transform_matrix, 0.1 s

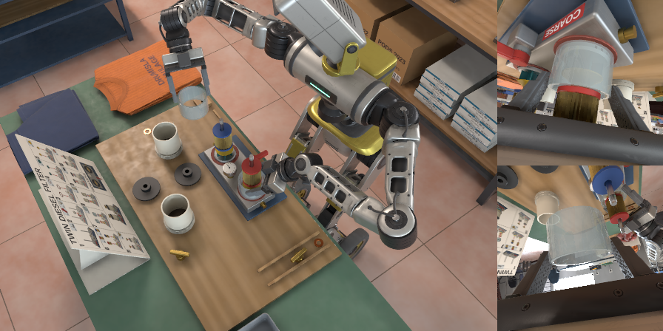R 383 -237 312, 32 64 -70, -90 44 -1, 82. L 356 -8 101, 38 -62 -69, 85 52 0, 83. Base. Camera 849 550 1262, -37 -43 -82, -74 67 -2
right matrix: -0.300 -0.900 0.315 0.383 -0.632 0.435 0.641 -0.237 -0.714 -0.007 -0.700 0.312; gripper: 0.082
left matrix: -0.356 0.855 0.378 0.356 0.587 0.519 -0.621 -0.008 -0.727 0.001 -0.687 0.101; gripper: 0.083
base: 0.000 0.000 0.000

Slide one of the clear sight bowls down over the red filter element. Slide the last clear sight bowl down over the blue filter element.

right matrix: -0.249 -0.932 0.264 0.353 -0.645 0.363 0.672 -0.202 -0.723 -0.003 -0.691 0.294; gripper: 0.076
left matrix: -0.359 0.855 0.375 0.356 0.589 0.519 -0.620 -0.008 -0.724 -0.002 -0.690 0.100; gripper: 0.077
